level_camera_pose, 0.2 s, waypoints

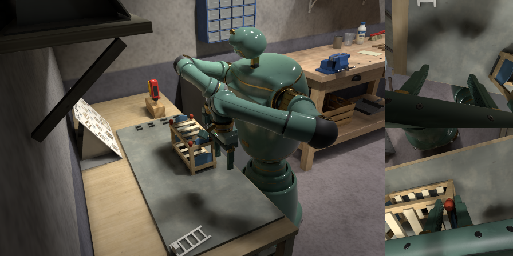R 48 593 990, -3 100 3, 41 4 -91, 23. L 71 563 783, 0 100 -1, -41 1 91, 74. Base. Camera 763, -3 48 87, 100 7 0
R512648498497600503541504409023 L518641446500600499459501591074 B500500500

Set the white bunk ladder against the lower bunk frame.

R512646498497600503541504409023 L516643443501600499458501591074
